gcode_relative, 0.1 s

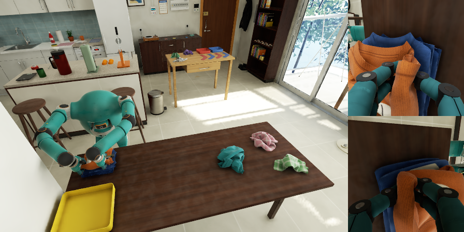R 540 -64 68, -49 0 -87, -87 1 49, 5, tips 0 -12 145, 12 10 147, -12 10 147. L 538 73 72, -50 0 -87, 87 0 -50, 2, tips 0 10 145, 12 -9 148, -12 -9 148. Base. Camera 1387 391 959, -81 14 -58, 20 98 -5

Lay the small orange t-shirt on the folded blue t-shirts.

T1 G91 G1 X1.5 Y0.4 Z-1.0 A0.0 B0.0 C0.0 S0.0
T2 G91 G1 X2.0 Y1.1 Z-1.1 A0.0 B0.0 C0.0 S0.0
